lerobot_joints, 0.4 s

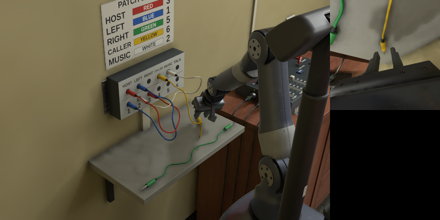R joints 18 27 104 -2 18 8, 522 -151 42, 49 -17 -85, 40 92 5, 31. Torso joints 402. Camera -412 912 953, 62 -58 -53, -68 -73 0
{"j1.pos": 17.9, "j2.pos": 26.5, "j3.pos": 104.3, "j4.pos": -1.7, "j5.pos": 17.9, "j6.pos": 7.8, "grip.pos": 28, "t1.pos": 401.7}

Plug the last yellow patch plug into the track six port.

{"j1.pos": 17.8, "j2.pos": 28.2, "j3.pos": 105.0, "j4.pos": -2.0, "j5.pos": 15.5, "j6.pos": 8.2, "grip.pos": 28, "t1.pos": 401.6}
